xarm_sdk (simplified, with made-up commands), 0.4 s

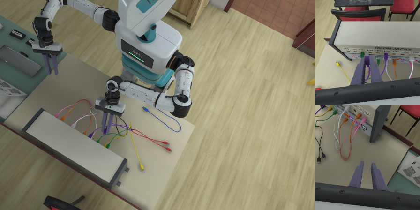R 445 -344 1029, 42 27 -87, 55 -84 0, 24. L 544 96 1058, 59 18 -79, 29 -96 0, 14. Base. Camera 711 346 2099, -38 -10 -92, -54 83 13
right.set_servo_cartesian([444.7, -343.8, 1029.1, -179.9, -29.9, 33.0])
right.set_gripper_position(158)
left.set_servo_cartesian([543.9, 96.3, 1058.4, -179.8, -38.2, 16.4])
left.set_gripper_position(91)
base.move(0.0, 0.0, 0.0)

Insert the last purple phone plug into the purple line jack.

right.set_servo_cartesian([444.7, -343.8, 1028.9, -179.8, -29.9, 33.0])
left.set_servo_cartesian([552.7, -21.5, 1066.7, -180.3, -38.6, 9.3])
left.set_gripper_position(0)
base.move(0.2, 0.0, 0.0)
